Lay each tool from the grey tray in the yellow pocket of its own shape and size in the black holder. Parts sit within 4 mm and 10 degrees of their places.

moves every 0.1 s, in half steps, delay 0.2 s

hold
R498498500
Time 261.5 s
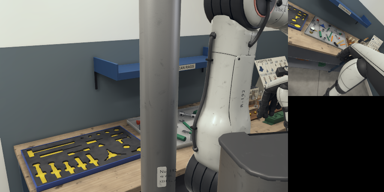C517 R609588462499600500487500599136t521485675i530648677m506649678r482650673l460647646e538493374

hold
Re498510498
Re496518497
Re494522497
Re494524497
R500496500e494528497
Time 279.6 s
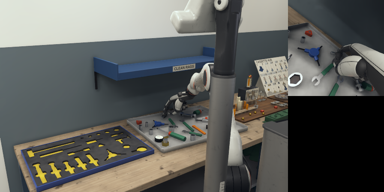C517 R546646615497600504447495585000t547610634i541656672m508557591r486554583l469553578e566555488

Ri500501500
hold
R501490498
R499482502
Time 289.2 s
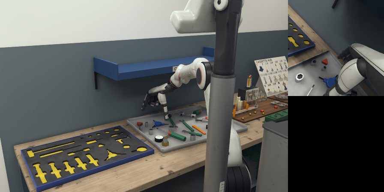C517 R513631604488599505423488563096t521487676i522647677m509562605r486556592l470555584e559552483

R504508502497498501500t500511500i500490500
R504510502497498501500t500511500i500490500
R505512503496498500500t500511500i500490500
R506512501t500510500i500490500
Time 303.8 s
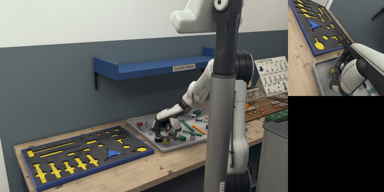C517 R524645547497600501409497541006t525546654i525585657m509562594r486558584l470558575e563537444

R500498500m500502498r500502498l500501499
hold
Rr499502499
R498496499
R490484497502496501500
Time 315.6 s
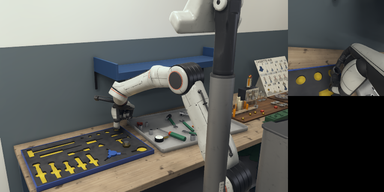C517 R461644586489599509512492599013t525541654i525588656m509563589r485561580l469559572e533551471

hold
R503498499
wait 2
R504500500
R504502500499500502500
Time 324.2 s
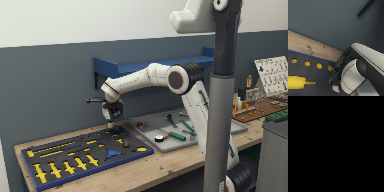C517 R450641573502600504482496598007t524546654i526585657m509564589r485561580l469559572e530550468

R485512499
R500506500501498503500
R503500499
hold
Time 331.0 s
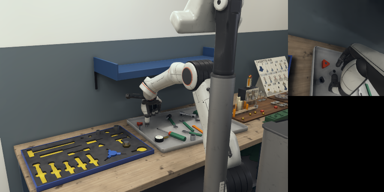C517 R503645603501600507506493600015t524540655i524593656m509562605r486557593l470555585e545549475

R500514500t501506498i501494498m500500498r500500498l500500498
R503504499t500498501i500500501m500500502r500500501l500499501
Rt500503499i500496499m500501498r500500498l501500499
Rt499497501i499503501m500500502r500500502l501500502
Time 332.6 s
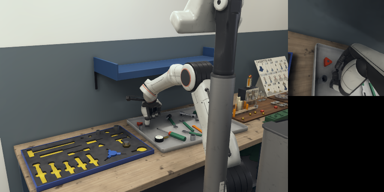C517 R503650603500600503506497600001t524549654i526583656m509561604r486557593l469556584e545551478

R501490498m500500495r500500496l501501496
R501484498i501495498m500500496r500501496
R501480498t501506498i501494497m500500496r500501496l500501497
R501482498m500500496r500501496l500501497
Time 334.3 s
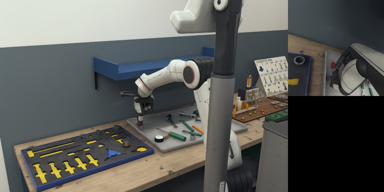C517 R490640593499600506491494599001t524551654i526582656m509563590r486560580l469560572e545547470

R402492445500470500500
R403494448499470502500
R401496447499472502500
R404496450501472503500
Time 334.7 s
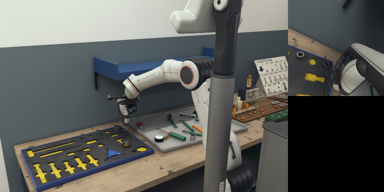C517 R468638581499600507470493595001t524551654i526582656m509563590r486560580l469560572e542546466

R401496451501470503500
R400500453499470502500
R400504455497472501500
R401508460497472501500
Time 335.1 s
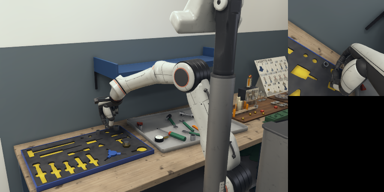C517 R447638570498600507450493586000t524551654i526582656m509563590r486560580l469560572e537547465

R405512467499472502500
R424520477499478502500
R448526487498484504500
R472520492498492504500
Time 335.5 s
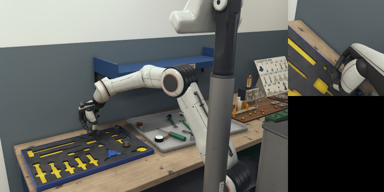C517 R425640562498600505433495574000t524551654i526582656m509563590r486560580l469560572e528552469

R492512498
hold
hold
hold
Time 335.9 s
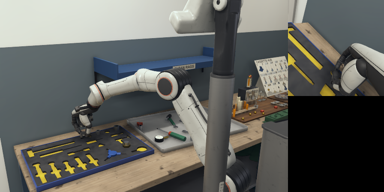C517 R420644560497600505429495570000t524551654i526582656m509563590r486560580l469560572e523555471

hold
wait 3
R504498500
hold
hold
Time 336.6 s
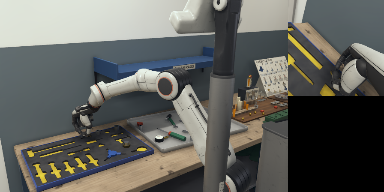C517 R420645561497600504429494571000t524551654i526582656m509563590r486560580l469560572e523555471

hold
R500500500500498500500
R500502500
R501504498
R501504498
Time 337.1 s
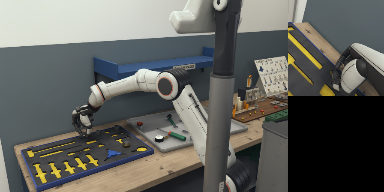C517 R420645561497600504429495570000t524551654i526582656m509563590r486560580l469560572e523556471

R503504499
R503504499
R503504499
R503506499
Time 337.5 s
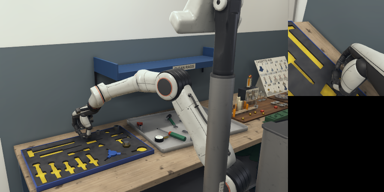C517 R420647561497600504429495570000t524551654i526582656m509563590r486560580l469560572e523556471

hold
R503500499499500502500
hold
hold
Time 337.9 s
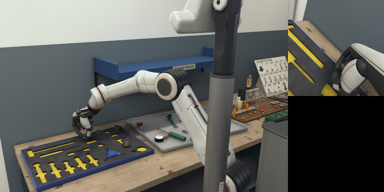C517 R420648561497600504429495570000t524551654i526582656m509563590r486560580l469560572e523556472

Rt502505498m500501499r499501499
hold
Rt501504499i501496498r500501500
Rt499501500i500499500m500499501r501500500
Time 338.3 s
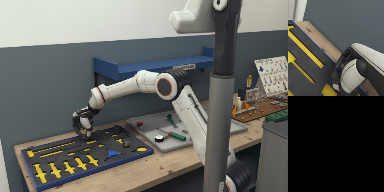C517 R420648561496600504429494570001t525551654i526582656m509564589r486560580l469560572e523556472

R503498499499500502500t499500500i500501500
Rt499499500i500501500
R503496499501500498500t500498499i500502499
R501494498t500497500i500502500
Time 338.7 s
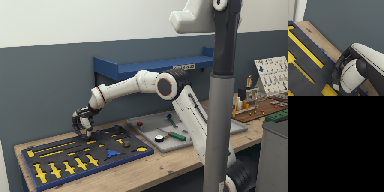C517 R420648561495600503429494570002t525550654i526583657m509563590r486561579l469560572e523556472

R503492499t500494500i499506500m500500502r499499502l500499502
R516482504502500501500t499489500i498511500m500499508l501496504
R534472508504498502500i498511500m500499508r500498508l500499506
R561472513506498501500t500494501m500500509r500498506l501497506
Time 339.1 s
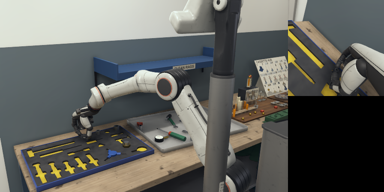C517 R420647561497600504429495570010t524545654i525588657m509563591r486560581l469559573e523556472

R587478520506498501500m500500507l501499507
R599484531507496499500m500500506r500500503l501499506
R599490540505496498500r500500503l501500503
R597496548504496497500r500500503l501500502
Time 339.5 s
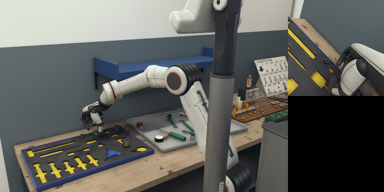C517 R434642565495599509428490568022t524536655i524597657m509562603r486558588l469555581e531551469

R592496552504494497500r500500503
R590496558505494498500r500500503l500500501
R589498559505494498500
R588498561506496497500
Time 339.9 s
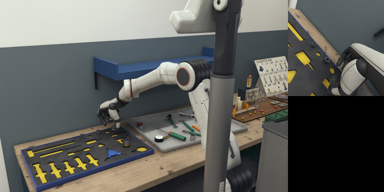C517 R455641576496599513425489565022t524536655i524597657m509562605r486558592l470555584e540547469

R587500563506496497500
R584502564505496498500
R582504567505496498500
R578508567505494498500
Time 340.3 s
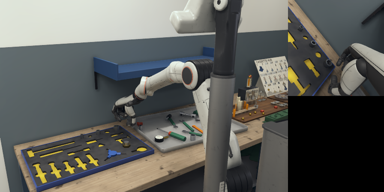C517 R473641590497599517422487561022t524536655i524597657m509562605r486558593l470555585e545548473

R570516565504494497500
R552520556502496496500
R531522541500498496500
R513518523
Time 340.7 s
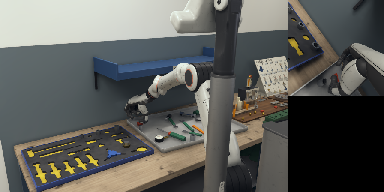C517 R487643603497598519420486558022t524536655i524597657m509562605r486558593l470555585e549552482

R504510509501500498500
hold
hold
hold
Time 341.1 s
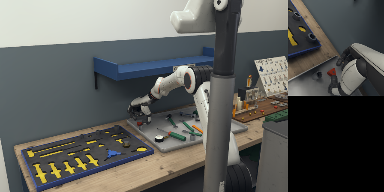C517 R492648610499598518419488557022t524536655i524597657m509562605r486558593l470555585e549556488

hold
hold
hold
R499498497
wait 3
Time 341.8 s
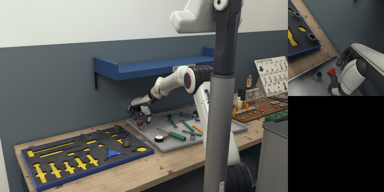C517 R491647610499598519419488557022t524536655i524597657m509562605r486558593l470555585e549556488

R498510499496500495500
R500520500492500489500
R500520500492500489500
R501512498495500493500
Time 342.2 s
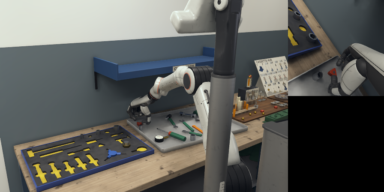C517 R491648609500598518419490557022t524536655i524597657m509562605r486558593l470555585e548557488

hold
hold
hold
Rt500505500i501495500
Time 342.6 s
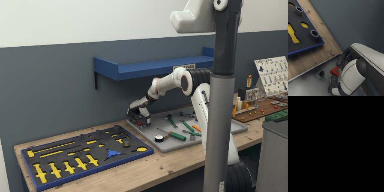C517 R491652609506599513418497557022t524536655i524597657m509562605r486558593l470555585e547559491

hold
Ri500495500
Ri500495500
Rt500501500i500495500
Rt500498499i500499499
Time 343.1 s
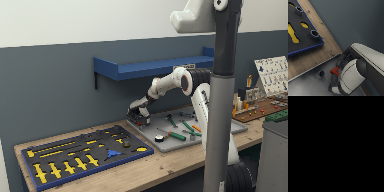C517 R491652609506599513418497557015t524541655i524592657m509562605r486558593l470555585e547559491

Rt500501498i500498498m500500499r500500499l501500499
Rt501504498i501496498m500499495r500500496l501500496
Rt501505498
Rm500500495r500500496l501501496
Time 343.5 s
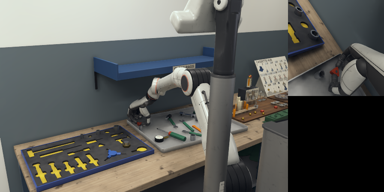C517 R491652609506599513418497557015t524540654i525590656m509562605r486558593l470555585e547559491

R501494498502500501500t500506499i500494499m500500495r500500496l501501496
R501488498504500505500m500500496r500501496
R501482498505500507500i501494498m500500496r499501496l500501497
R501480498504500509500t501506498m500500496r499501496l500501497
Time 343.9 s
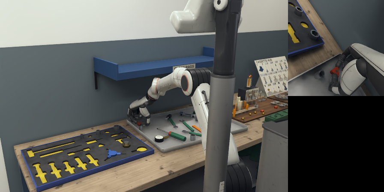C517 R491652609506599514418497557012t525541654i525589656m509562598r486557587l470556579e547559491

R501482498505500507500m500500496r499501496l500501497
Rm500501496r500501497l500501497
hold
Rm500502498r500502498l500501498
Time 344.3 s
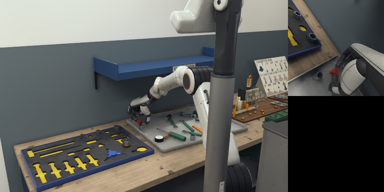C517 R491648609500598518419490557012t524541654i525589657m509561592r486558582l470558575e548557488

hold
hold
R496484482501504503500
R488470462503506504500
R469464439502510501500
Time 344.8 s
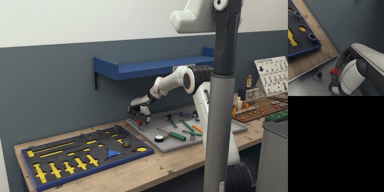C517 R491648609500598518419490557013t525541654i525589657m509564589r486560580l469559572e548557488

R450474422499512497500
R438482412497514496500
R436486411496516495500
R436490411494516495500
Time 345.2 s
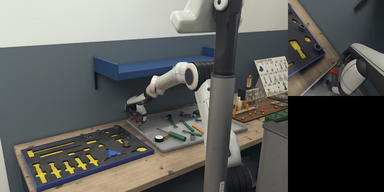C517 R485642598500598519423488563013t525541654i525589657m509564589r486560580l469559572e548549477

R434494410494514495500
R437496409496514495500
R437498409497516496500
R439500410498516499500
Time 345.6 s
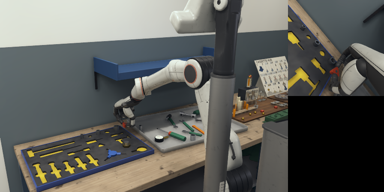C517 R471640578505599515431493572013t525541654i525589657m509564589r486560580l469559572e545544465

R437502409498516499500
R440504411498516499500
R445508415500514500500
R457518431500510500500
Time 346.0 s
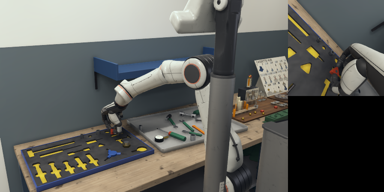C517 R457641558509599514440494579013t525541654i525589657m509564589r486560580l469559572e543542456

R470522453500508500500
R486520475
R496512491
R501504498
